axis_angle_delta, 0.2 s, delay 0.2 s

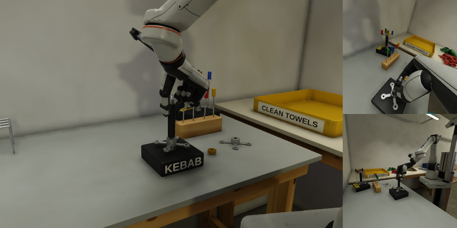R 578 255 178, 29 20 -94, 57 -82 0, 6, tips 22 47 176, 22 86 178, 9 64 89, -14 61 79, -31 59 72. Camera -236 371 417, 95 -13 -30, -14 -99 1

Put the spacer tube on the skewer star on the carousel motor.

position: 0.0 0.0 0.0; rotation: 0.31 0.94 0.18 0.1; gripper: 0.7; thumb: 0.0 -0.1 0.0; index: 0.0 0.1 0.0; middle: 0.0 0.0 0.0; ring: 0.0 0.0 0.0; little: 0.1 0.0 0.1
